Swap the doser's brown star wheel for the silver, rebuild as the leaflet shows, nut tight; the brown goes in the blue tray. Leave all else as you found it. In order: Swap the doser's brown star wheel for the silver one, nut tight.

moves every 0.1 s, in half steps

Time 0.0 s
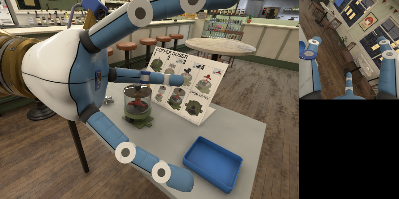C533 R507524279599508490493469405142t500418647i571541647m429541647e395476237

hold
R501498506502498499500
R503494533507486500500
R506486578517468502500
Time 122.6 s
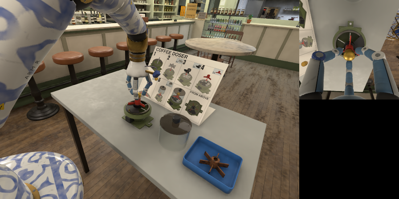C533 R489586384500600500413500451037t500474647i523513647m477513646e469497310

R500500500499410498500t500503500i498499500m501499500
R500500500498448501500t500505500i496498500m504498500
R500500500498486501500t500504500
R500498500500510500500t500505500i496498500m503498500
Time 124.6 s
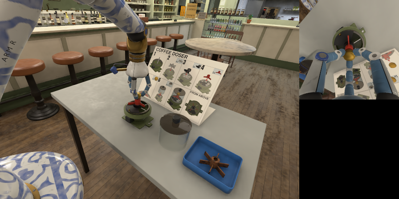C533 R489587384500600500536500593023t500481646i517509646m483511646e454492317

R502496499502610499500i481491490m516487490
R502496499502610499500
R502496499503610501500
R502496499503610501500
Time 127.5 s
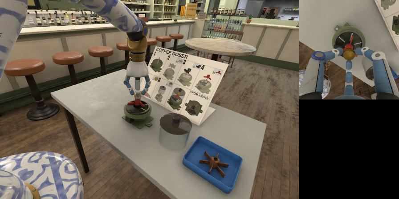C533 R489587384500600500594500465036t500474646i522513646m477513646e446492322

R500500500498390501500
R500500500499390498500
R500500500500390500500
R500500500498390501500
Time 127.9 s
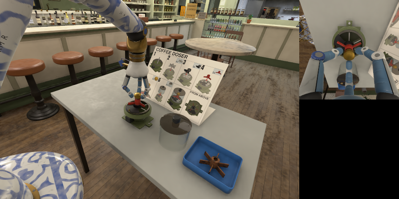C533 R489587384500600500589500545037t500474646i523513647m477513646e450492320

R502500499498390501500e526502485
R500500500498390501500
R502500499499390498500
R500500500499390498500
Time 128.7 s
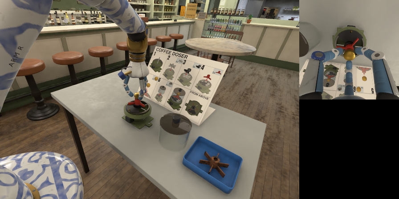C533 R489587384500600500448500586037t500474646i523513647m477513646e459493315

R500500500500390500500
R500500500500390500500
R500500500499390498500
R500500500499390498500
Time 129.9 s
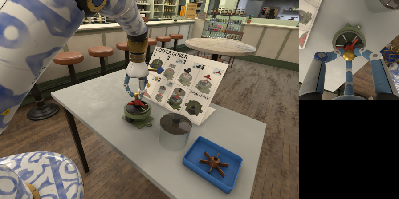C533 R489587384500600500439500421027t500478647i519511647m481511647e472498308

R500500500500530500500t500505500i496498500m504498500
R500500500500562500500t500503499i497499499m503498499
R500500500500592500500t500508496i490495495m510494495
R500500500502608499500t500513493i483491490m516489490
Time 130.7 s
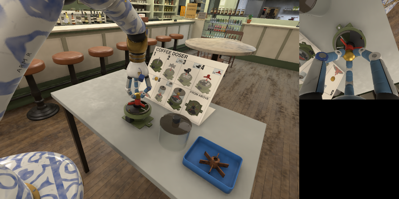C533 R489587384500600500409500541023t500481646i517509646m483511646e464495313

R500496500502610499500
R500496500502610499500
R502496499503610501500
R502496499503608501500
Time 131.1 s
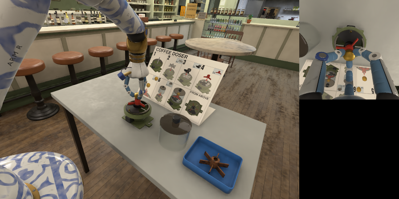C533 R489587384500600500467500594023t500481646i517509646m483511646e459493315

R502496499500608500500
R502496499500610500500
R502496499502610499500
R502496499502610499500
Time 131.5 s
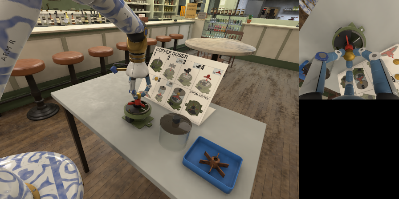C533 R489587384500600500546500589023t500480646i517509646m483510646e454492317

R502496499502610499500
R502496499502610499500i481492490
R502496499502610499500
R502496499503608501500
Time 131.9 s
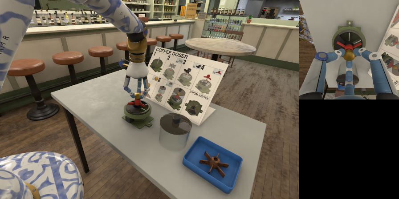C533 R489587384500600500596500527023t500480646i517509646m483510646e450492320

R502496499503608501500
R502494499500610500500
R501494497500610500500
R501496497502610499500
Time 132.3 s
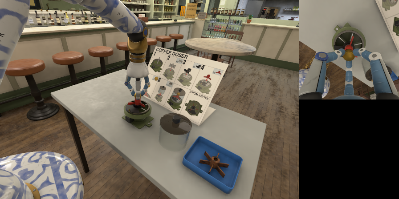C533 R489587384499600500591500458023t500480646i517510646m483510646e446492322

R499496498502610499500
R499494498500610500500
R499494498500608500500
R499494498502608499500
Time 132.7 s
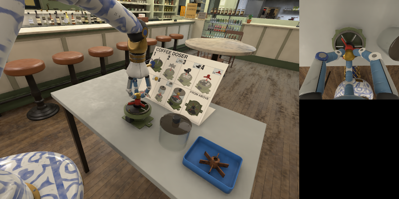C533 R489587384500600500522500402023t500480646i517510646m482510646e442493325

R499494498502602499500
R500494500500564500500
R500494500500524500500
hold
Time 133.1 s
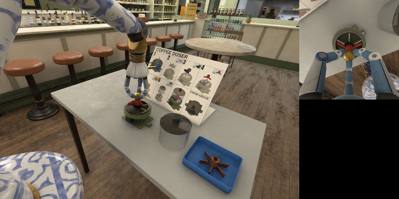C533 R489588384500600500482500402023t500480646i516510646m482510646e440494327

hold
R499494498500498500500t500510495i486493493m513491493
R499494498500494500500t500504499i495497498m505497498
R499494498500484500500t500499500i501500500m499500500
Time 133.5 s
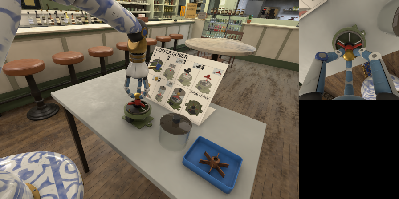C533 R489587384500600500486500401024t500479647i517510646m481510646e440493327

R500496500499468498500t500499500i501501500m499501500
R500498500497436499500t500499499i502501499m499501499
R499498498498406501500t500498499m499502499
R499500498498392501500t500496500i504502500m497503500
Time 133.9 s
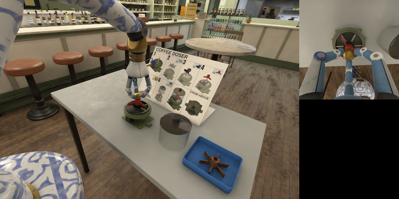C533 R489587384500600500538500408029t500477646i519512646m480512646e442493325

R500500500500390500500t500496500i504502500
R500500500500390500500
R502500499500390500500i502501500
R502500499497390499500
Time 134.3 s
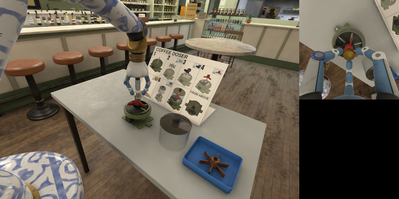C533 R489587384500600500594500465036t500474646i523514646m477513646e446492322

R500500500497390499500
R500500500498390501500
R500500500498390501500
R500500500498390501500
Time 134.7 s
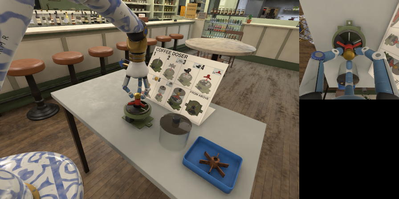C533 R489587384500600500589500545037t500474646i523514646m477514646e450492320

R500500500500390500500e527500482
R500500500500390500500
R502500499498390501500
R500500500498390501500
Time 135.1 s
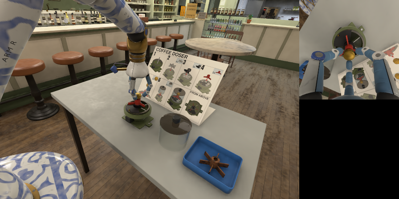C533 R489587384500600500538500593037t500474646i523514646m477514646e455493317

R500500500497390499500
R499498498499390498500
R500500500498388501500
R500500500498390501500
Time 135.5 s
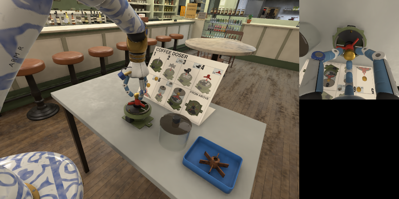C533 R489587384500600500448500586037t500474646i523514646m477514646e460493315

R500500500498390501500
R499500498500390500500
R500500500500390500500
R500500500497390499500
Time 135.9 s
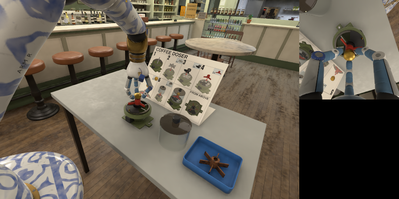C533 R489587384500600500402500521037t500474646i523514646m477514646e464495312

R500500500497390499500
R500500500500390500500
R500500500500390500500t500501500i499499500m501499500
R500500500498396501500t500503499i497498499m504497498
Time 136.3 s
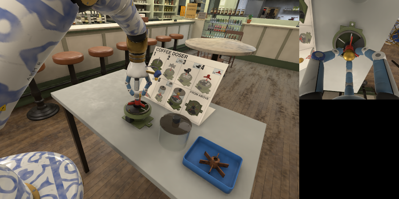C533 R489587384500600500418500443036t500474646i523513646m478513646e469497310

R500500500498410501500t500501500i500499500m501499500
R500500500500446500500t500503501i497498501m503498501
R499500498500486500500t500503501m502499501
R499500498500512500500t500504500m504498500
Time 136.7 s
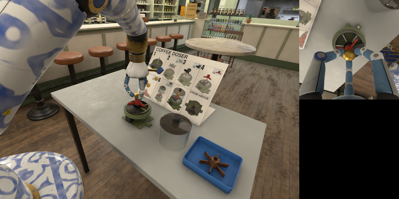C533 R489587384500600500439500421029t500478647i520512647m481511647e472499309

R500500500500530500500t500505500i496497500m504497500
R500500500502562499500t500501500i495497500m501500500
R502498499502592499500i495497500m499500500
R500498500502606499500t500506497i493497496m507495496
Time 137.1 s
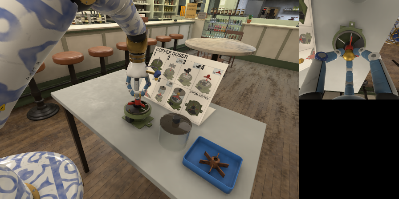C533 R489587384500600500408500461027t500478647i518509648m481512647e469497310

R500500500501610502500t500513494i487494492m515490492
R500500500501610502500t500516493i481491489m521486488
R501498502502610499500
R501496502502610499500m519485488
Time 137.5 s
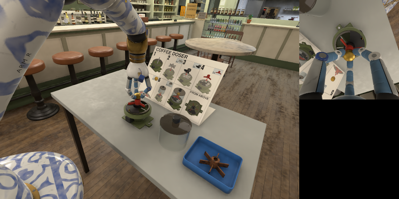C533 R489587384500600500409500541023t500481646i518508646m483512646e464495312

R500496500500610500500i481492490m518484489
R501498502500608500500i480493490
R501496502502608499500
R501496502502610499500
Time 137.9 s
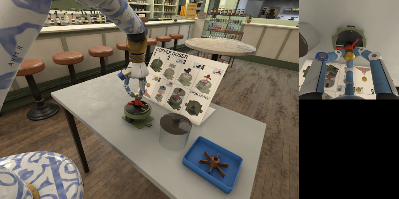C533 R489587384500600500467500594023t500480646i517509646m483512646e459493315

R502498499502610499500
R502496499503610501500
R502496499503610501500
R502496499500610500500i481494490m518484488
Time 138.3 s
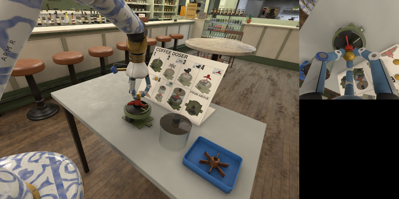C533 R489587384500600500537500593023t500480646i517509646m483512647e455492317

R502496499500610500500
R502496499502608499500
R502496499502608499500
R502496499502610499500
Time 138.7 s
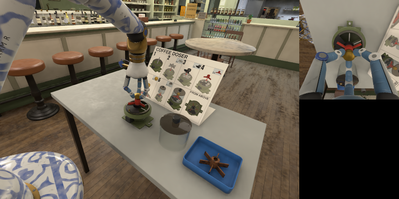C533 R489588384500600500596500528023t500480646i516510646m482510647e451492320

R501496497502610499500
R501496497502610499500
R501496497502610499500
R501496497502610499500
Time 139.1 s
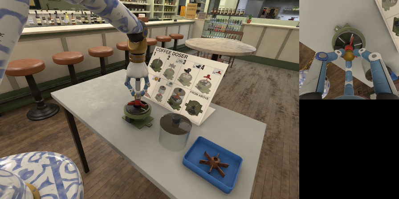C533 R489588384500600500586500449023t500480646i516510646m482509647e446492322

R501496497500610500500i483491490m520487488
R499496498501610502500
R499496498502608499500
R499496498502608499500
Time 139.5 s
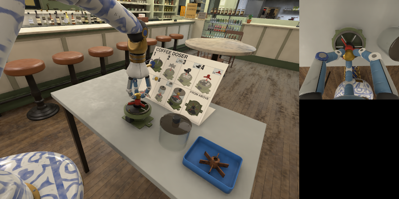C533 R489588384500600500522500402023t500480646i516510646m482510647e442493325

R499496498500602500500
R499496498500566500500
hold
hold
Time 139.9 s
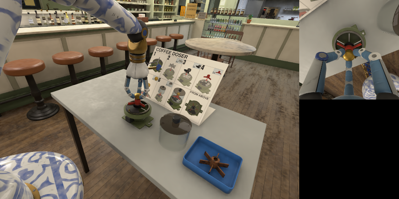C533 R489588384500600500483500401023t500480646i516510646m482510647e440494327

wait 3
R497492499
hold
hold
R499498498
Rt499515493i483491491m520488488
hold
hold
R497494499500498500500t499513494i486492492m518490490
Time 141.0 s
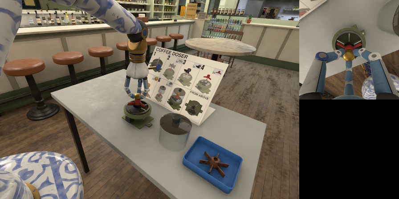C533 R489588384500600500483500401023t500480646i516510646m482510646e440494327

R497492499500494500500t500505498i494497497m508495497
R497492499500484500500t500499500i500501500m499500500
R497492499500468500500t500499500i501501500m499500500
R499494498500440500500t500499500m498501500
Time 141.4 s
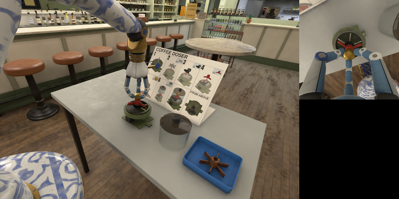C533 R489587384500600500496500400027t500478647i518512647m481510647e440493326

R502498499499412498500t500498499i501500499
R502500499499398498500t500496499i503501499m496503499
R499500498498396501500t500495500i505502500m497503500
R500500500498396501500t500497500
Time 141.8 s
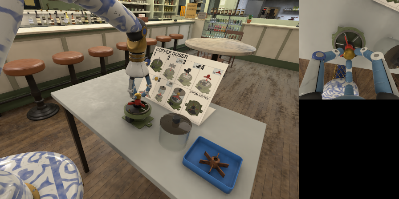C533 R489587384500600500562500421034t500474646i521513646m478512646e444492324

R500500500500396500500i502501500
R500500500500396500500i501500500
R500500500497396499500
R502500499497396499500
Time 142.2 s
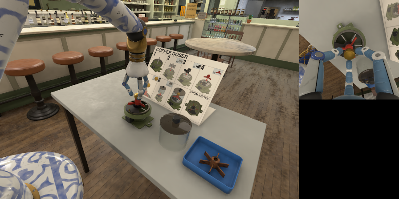C533 R489587384500600500599500487037t500473646i523514646m477513647e448492321

R500500500498396501500
R500500500500396500500
R500500500500396500500t500500501
R500500500498396501500
